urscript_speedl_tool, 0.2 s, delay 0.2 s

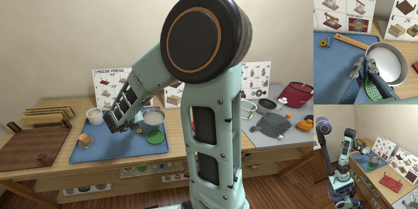R -89 495 489, 17 67 72, 90 -41 17, 3. Base. Head -7 40. Camera 631, 0 64 77, 100 0 0

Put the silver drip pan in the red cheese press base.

speedl(in_tool([0.014, 0.202, 0.127, -0.30, -0.17, 0.31]), a=5)
rq_move(255)
set_base([0.000, 0.000, 0.00])
set_head([0.00, 0.00])
